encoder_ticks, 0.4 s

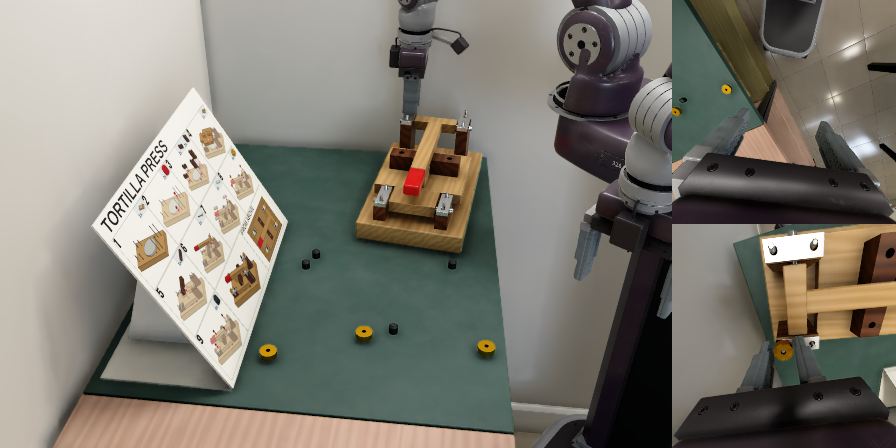R joints 98 25 32 93 1 30 -41, 8 -572 1001, 0 0 -100, 84 54 0, 32. L joints -31 11 31 106 0 32 31, 349 14 1057, 0 0 -100, 0 100 0, 94. Torso joints 818. Base. Camera 1078 224 1602, -60 -57 -56, -68 73 -1
3161,2332,2415,3104,2054,2385,1585,32,1697,2177,2401,3249,2049,2412,2397,94,818,0,0,2048

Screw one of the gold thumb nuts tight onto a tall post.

3161,2331,2416,3104,2051,2384,1174,32,1697,2177,2402,3249,2050,2412,2397,94,818,0,0,2048
